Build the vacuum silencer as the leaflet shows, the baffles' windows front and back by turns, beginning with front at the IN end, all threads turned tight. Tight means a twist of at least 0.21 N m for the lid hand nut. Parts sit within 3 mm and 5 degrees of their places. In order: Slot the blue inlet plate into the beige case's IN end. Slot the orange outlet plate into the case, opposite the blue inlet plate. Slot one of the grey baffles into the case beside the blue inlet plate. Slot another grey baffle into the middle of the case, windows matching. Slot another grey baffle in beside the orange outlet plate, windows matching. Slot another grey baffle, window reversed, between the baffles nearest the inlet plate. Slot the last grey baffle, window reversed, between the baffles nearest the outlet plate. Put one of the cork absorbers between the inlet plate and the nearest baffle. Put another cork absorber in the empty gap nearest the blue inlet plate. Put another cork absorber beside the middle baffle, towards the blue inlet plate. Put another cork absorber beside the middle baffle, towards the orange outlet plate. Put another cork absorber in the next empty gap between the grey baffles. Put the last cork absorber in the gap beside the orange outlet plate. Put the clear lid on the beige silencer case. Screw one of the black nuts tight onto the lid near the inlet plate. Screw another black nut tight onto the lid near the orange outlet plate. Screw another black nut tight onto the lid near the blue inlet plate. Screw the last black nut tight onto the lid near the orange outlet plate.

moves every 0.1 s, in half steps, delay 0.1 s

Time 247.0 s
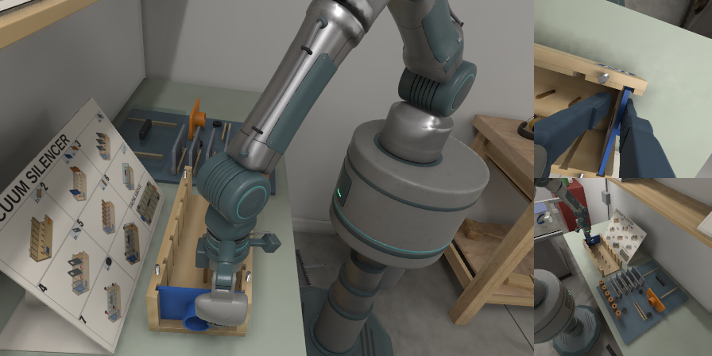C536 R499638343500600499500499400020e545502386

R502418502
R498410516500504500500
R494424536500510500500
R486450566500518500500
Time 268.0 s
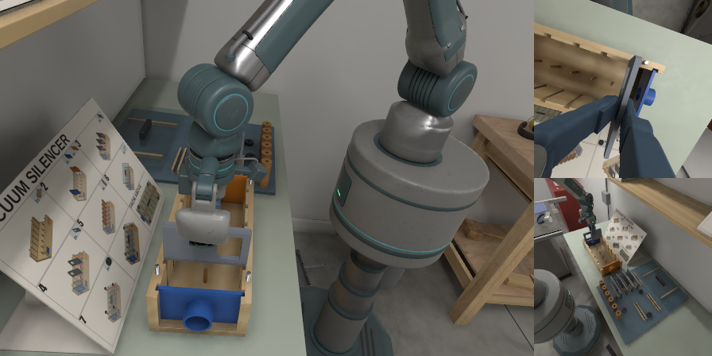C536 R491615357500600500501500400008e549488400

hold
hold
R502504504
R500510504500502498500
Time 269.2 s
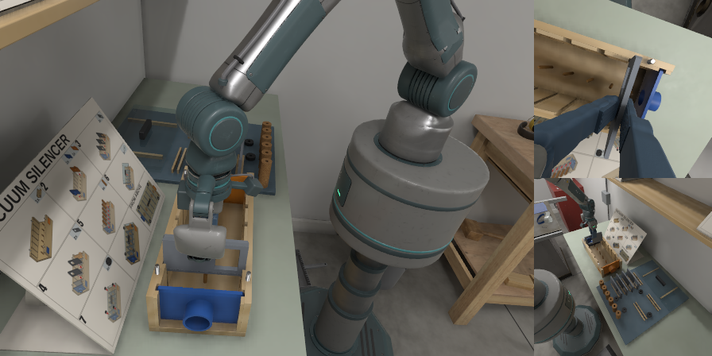C536 R490624358501600500501500400008e546492398

R502562502
R502558502
R502542502
R504524502
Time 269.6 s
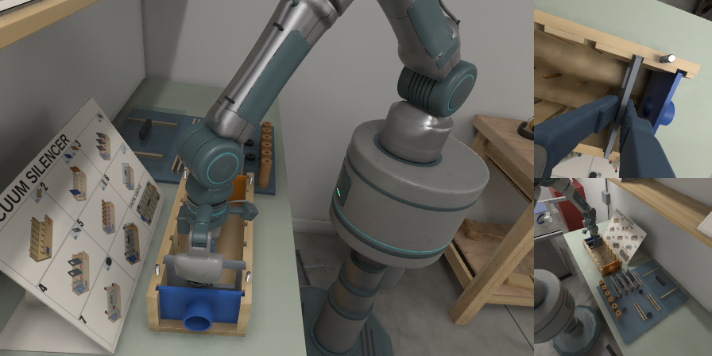C536 R490637358501600500501500400008e541500395

R502508502
hold
hold
R504502502500500500510
hold
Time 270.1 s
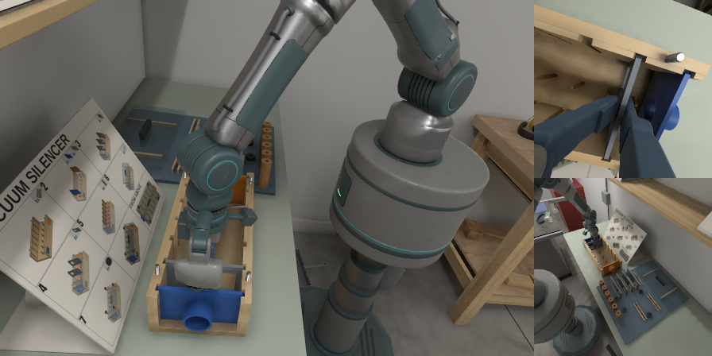C536 R490639358501600500501500400008e539502394

hold
hold
R502496502
hold
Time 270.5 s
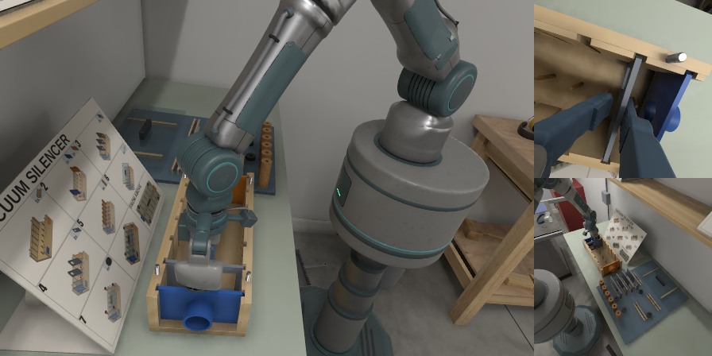C536 R490640358501600500501500400018e539502394

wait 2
R502484498500500502500
R502470496
R502442496500500502500
R502422500
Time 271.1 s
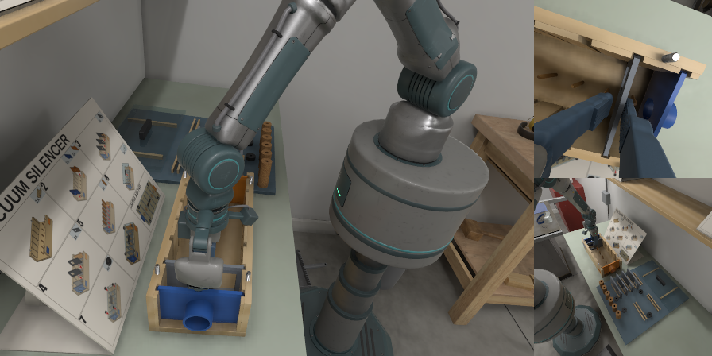C536 R490637357500600500501500400018e541500394

R500412514500496500500
R498422530500488500500
R490446560500478500500
R487470587502468500500
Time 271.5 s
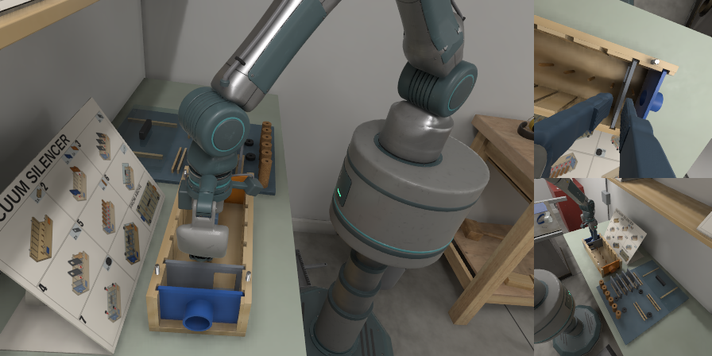C536 R490622360500600499504499400018e546491400

R483488611502458500500
R480494620500454500500
R481496627500452500500
R479496628502450501500
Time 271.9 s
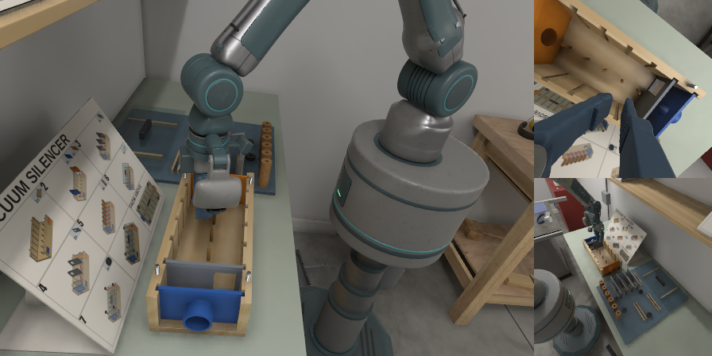C536 R486618380500600499532499405018e546485411

R481498627503450499500
R480498626503452499500
R478498628502452501500
R480498629502450501500
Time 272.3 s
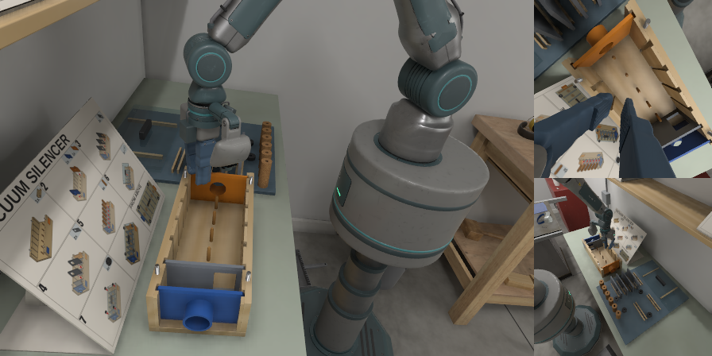C536 R482618406500600499563499422018e543483425

R481498629503450500500
R480498628503452500500
R478498628503452500500
R478498629503452501500
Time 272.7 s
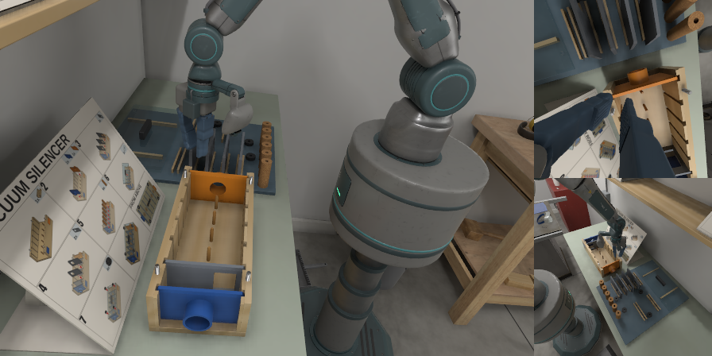C536 R477618432501600499586499449018e541483438

R479498628503452501500
R480498623503452501500
R484504606502458501500
R487514584502468502500
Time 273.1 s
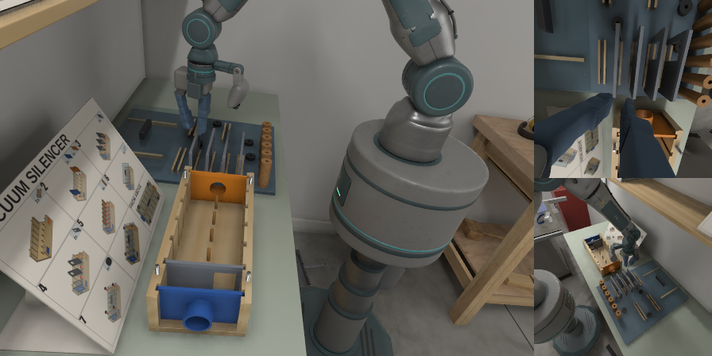C536 R473618458501600499598499481018e538485451

R492532551502480500500
R496542526502488500500
R498536508
R500520502
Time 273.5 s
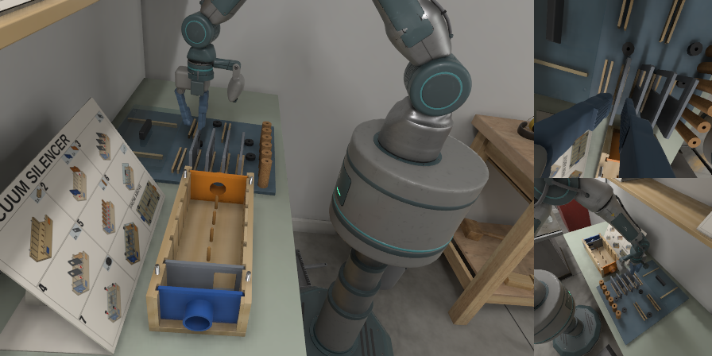C536 R471624471501600499600499498018e534490458

R502506498
hold
hold
hold
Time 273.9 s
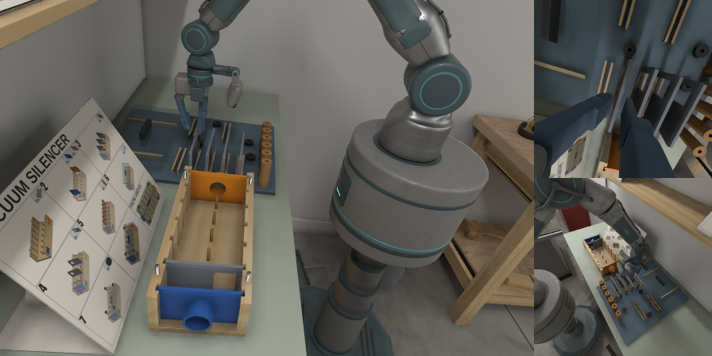C536 R471627471500600499600500498018e533491458

hold
hold
hold
R502498498
R502498496
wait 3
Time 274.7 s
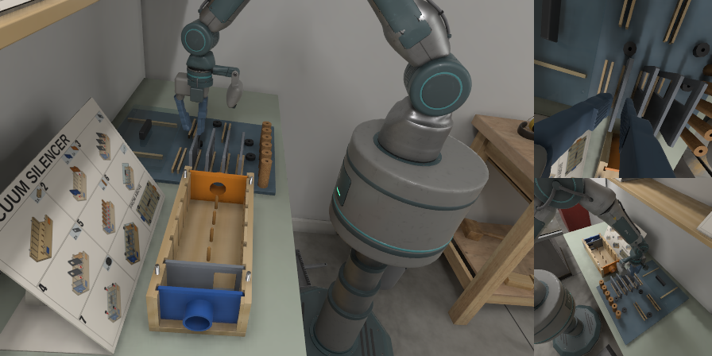C536 R470627470500600499600500498018e533491458

R502510500
R502524500502500502500
R502542500
R502552500
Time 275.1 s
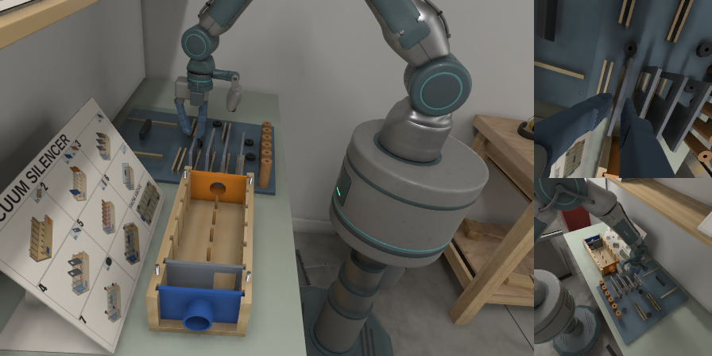C536 R470631470500600500600500498018e532493458

R500548500
R498534500
R500514498
hold
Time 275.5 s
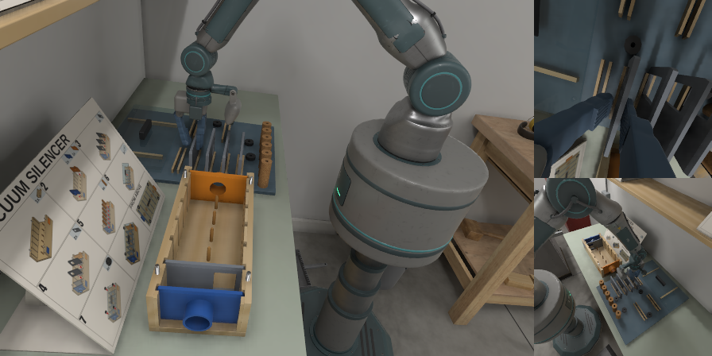C536 R470640471500600500600500498018e527499459

hold
R502498500500500500482
hold
hold
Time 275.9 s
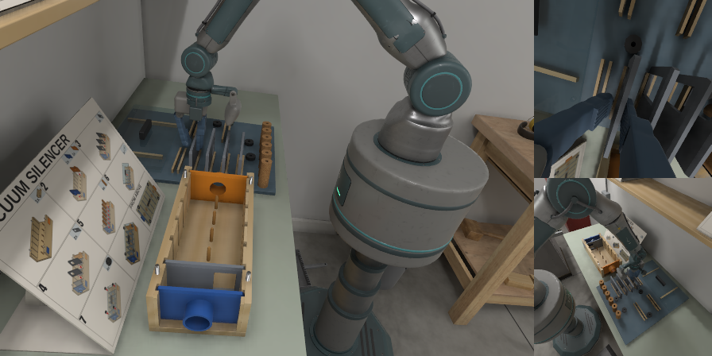C536 R470640470500600500600500498018e527499459

hold
hold
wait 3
R502484500
R502468500
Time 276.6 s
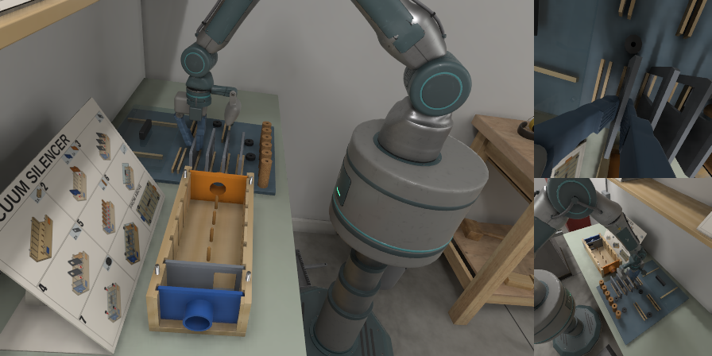C536 R470640470500600500600500498008e526499459

R502440500
R504416498500502500500
R504392490500506500500
R508386478500512498500
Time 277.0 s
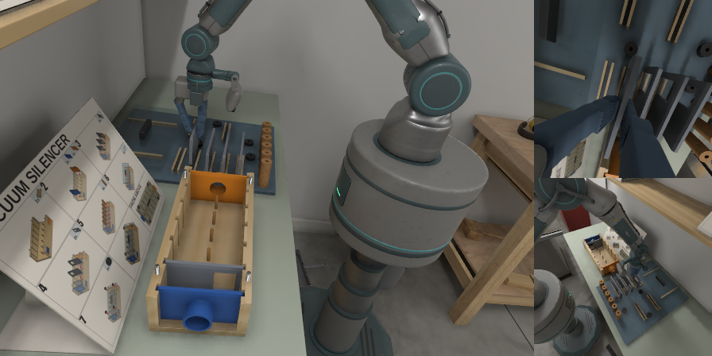C536 R470627470499600500600501497008e532492458

R513400452500524498500
R520428425500538500500
R525458397500552500500
R531480380498560500500
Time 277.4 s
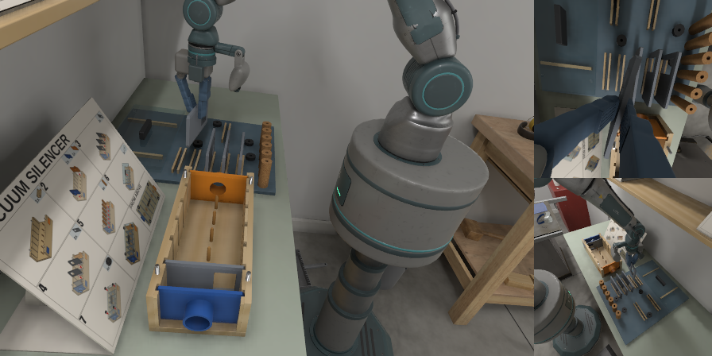C536 R473609459499600501597501476008e543481451

R532494374498564499500
R533498373497566499500
R533498371497566499500
R535498372497566500500
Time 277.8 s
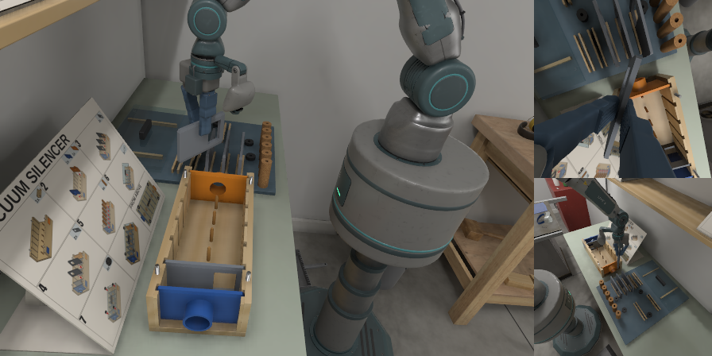C536 R479608433500600501576501435008e547477440

R534498372497566500500
R533498374497566500500
R531498375497566501500
R532500380497564501500
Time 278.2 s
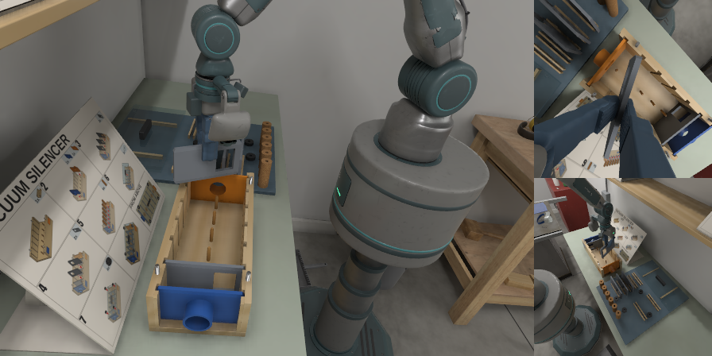C536 R485607407500600501538501407008e551477428

R528506397497554501500
R522514421498542502500
R512520455496524499500
R505524482498510500500
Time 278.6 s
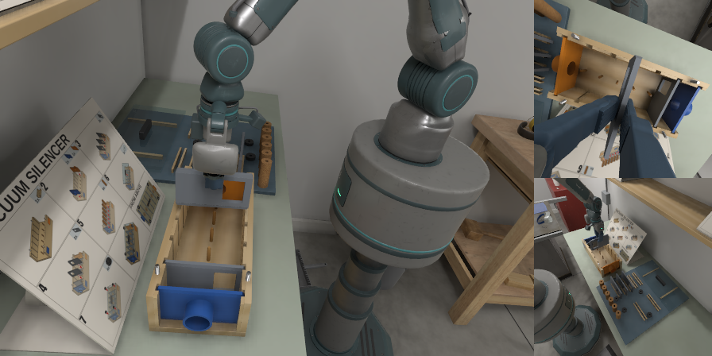C536 R490610387500600501503501400008e552478417

R502520498498504500500
R504514500
R504508502
R502508502
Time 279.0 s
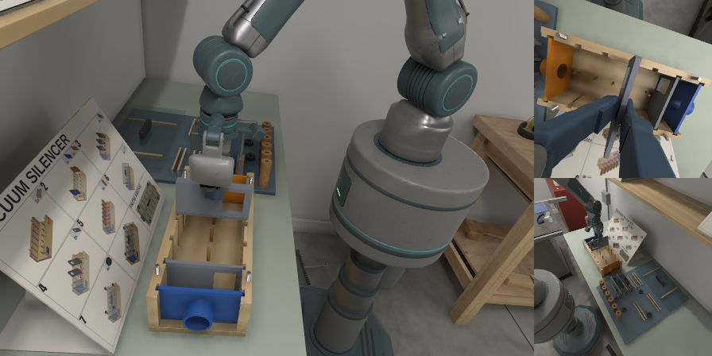C536 R490614386500600500500500400008e550480415

hold
hold
hold
hold
hold
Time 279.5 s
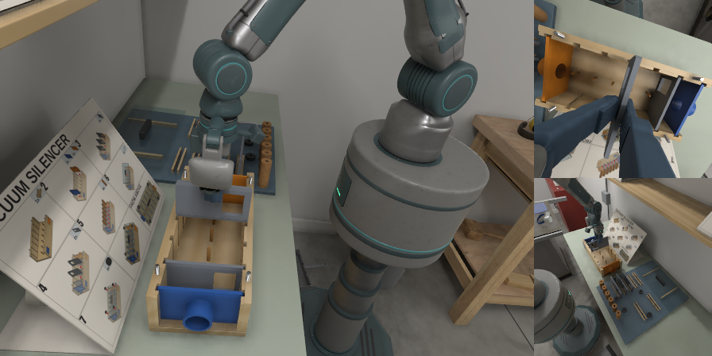C536 R490615386500600500500500400008e549481415

hold
hold
R504496504
hold
hold
R502498502
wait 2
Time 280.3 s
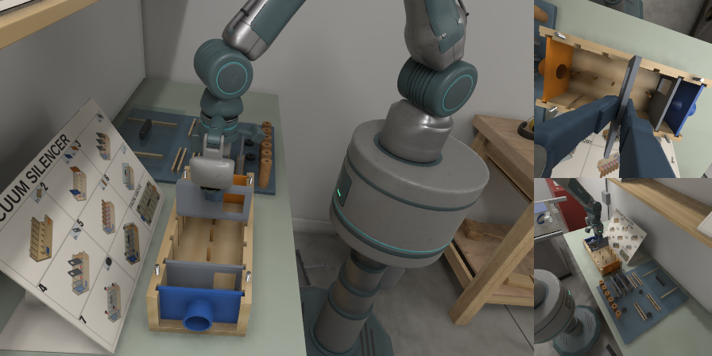C536 R490615386500600500500500400008e549481415

R502502500
R500508500500498500500
R500508500
R502504502
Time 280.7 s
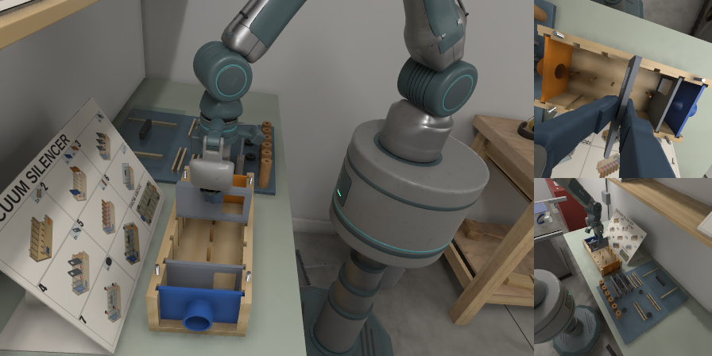C536 R490616386501600500501500400008e548482415

R504504502
R504512502
R502528502
R502544502
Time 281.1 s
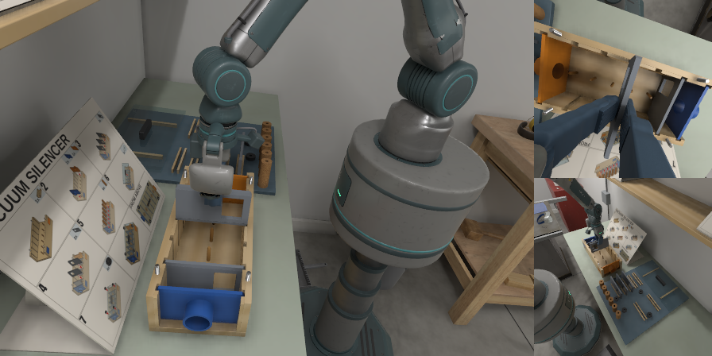C536 R490618386501600500501500400008e547483414

R502556502
R502562502500500500500
R502562502
R502558502
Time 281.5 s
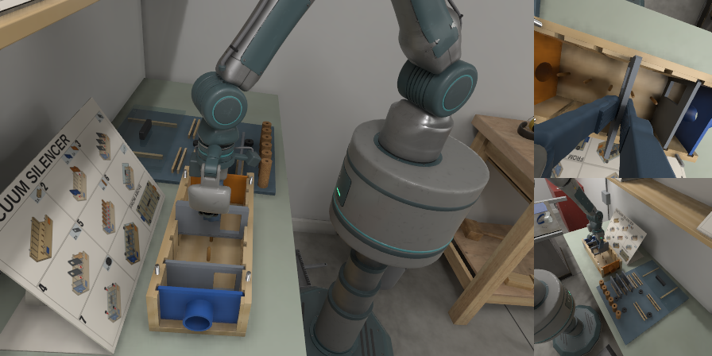C536 R490630386501600500501500400008e541489411

R502542502
R502526502
hold
R504502502
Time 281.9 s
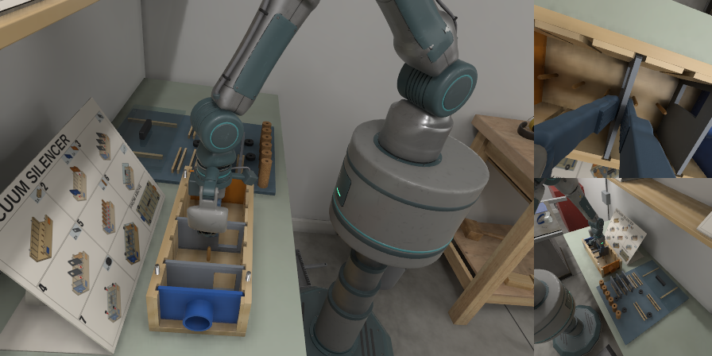C536 R490639386501600500501500400008e537495409

hold
hold
R504502502500500500510
hold
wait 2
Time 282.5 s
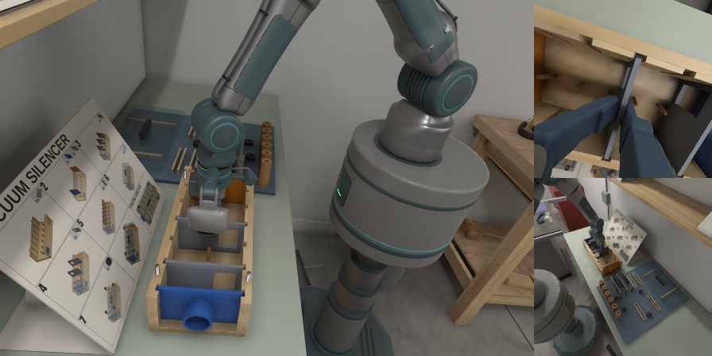C536 R490639386501600500501500400012e536495409

hold
hold
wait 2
R502484498500500502500
R502466494
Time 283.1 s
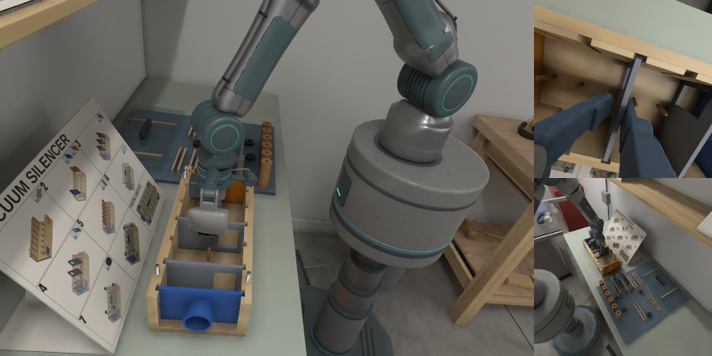C536 R490640386501600500501500400018e536495409

R502436496
R502414502500498500500
R500410520500490500500
R497424542500480500500
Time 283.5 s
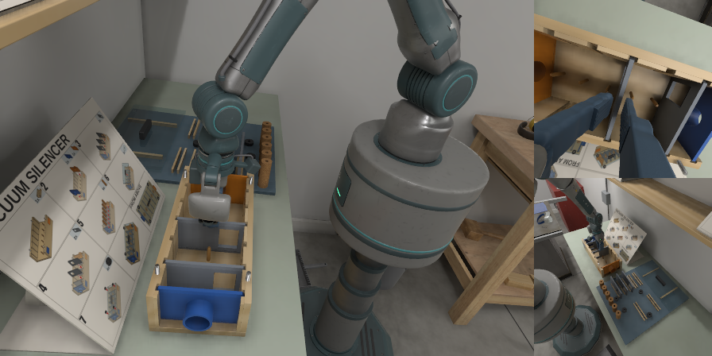C536 R490629385500600500501500400018e542488411

R493452576500462500500
R491478606500446500500
R489494628500436500500
R489496636502432499500
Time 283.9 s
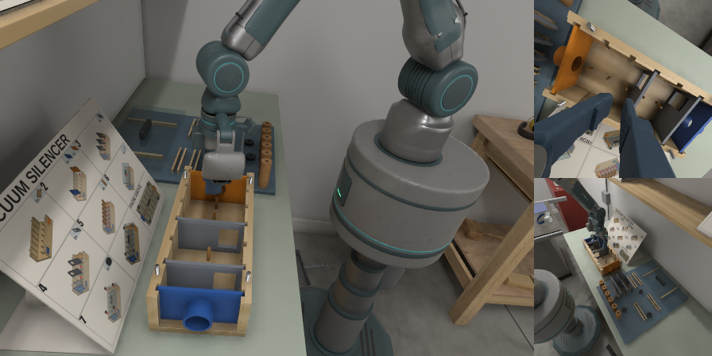C536 R489618399500600499526500404018e547481421

R488496638503430499500
R489498636502428501500
R489498637502428501500
R489498637503430500500
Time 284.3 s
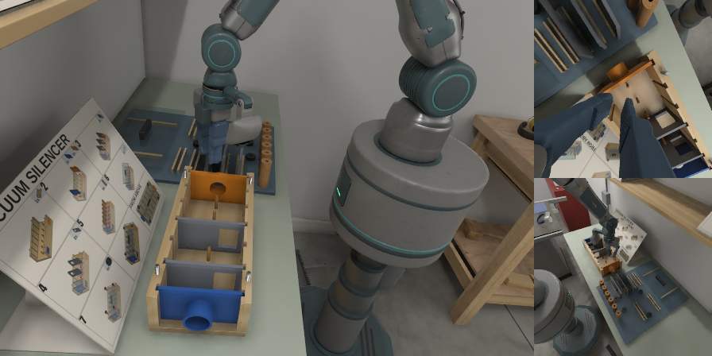C536 R486618427500600499569499428018e545479435

R487498640503430500500
R488500635503430501500
R490504622503438501500
R492512600504448501500
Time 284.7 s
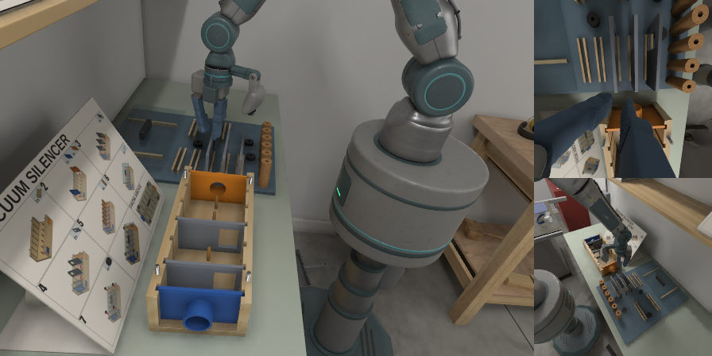C536 R483618455500600498596499471018e544480449

R494530566504466501500
R497544536502480500500
R498540512502492500500
R500522502
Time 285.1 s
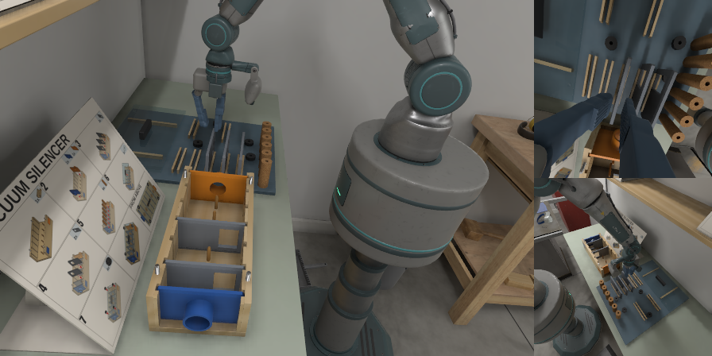C536 R482624470501600499600499498018e540485458

R504508498
hold
hold
hold
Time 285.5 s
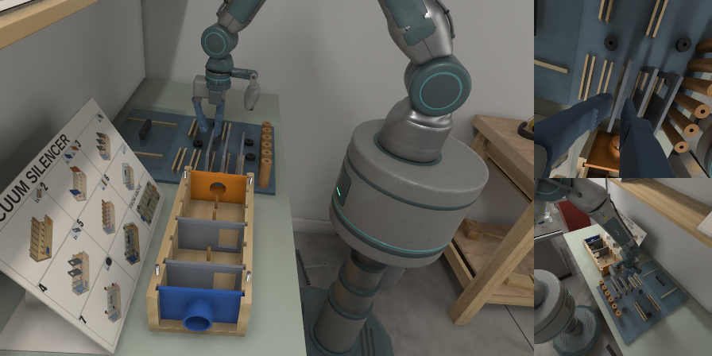C536 R482627470500600500600500499018e538486458

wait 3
R500496498
hold
R502498498
hold
